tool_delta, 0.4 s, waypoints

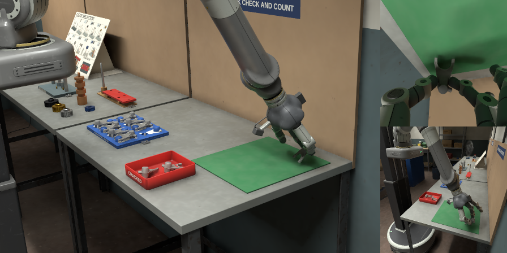R 292 594 1431, 48 85 22, -30 -8 95, 18, tips 0 -23 176, 30 95 176, 0 19 178, -30 95 176. Base. Camera 652, -2 34 94, 100 5 0

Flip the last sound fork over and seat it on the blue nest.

R507509494495468488485t500508497i500500500m500488495r500499500 B500500500
